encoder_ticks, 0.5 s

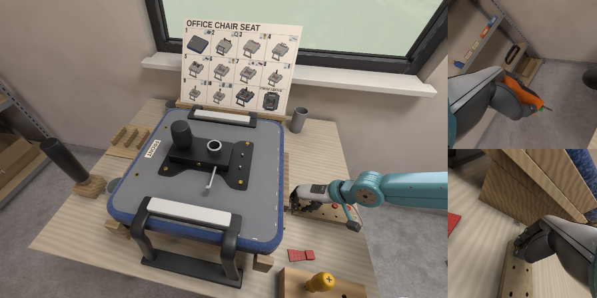R joints 77 69 -118 103 79 -10 -15, 398 -302 37, 0 0 -100, 65 76 0, 4, tips 15 36 124, 24 55 126, 6 55 125. L joints 70 58 -41 66 37 -80 43, 583 599 300, -2 5 -100, -67 -74 -2, 35, tips 21 -21 124, 22 -72 126, 5 -69 125. Torso joints 292. Base. Camera 152 -11 645, 66 -9 -75, -14 -99 0
2924,2835,703,3225,2942,1935,1874,4,15,36,124,24,55,126,6,55,125,2846,2708,1586,2797,2471,1138,2541,35,21,-21,124,22,-72,126,5,-69,125,292,0,0,2048

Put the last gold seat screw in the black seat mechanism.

2984,2901,728,3300,2978,1853,1848,0,16,38,124,24,53,126,6,54,125,2846,2709,1586,2799,2471,1136,2541,20,22,-63,107,21,-46,118,6,-50,117,292,0,0,2048
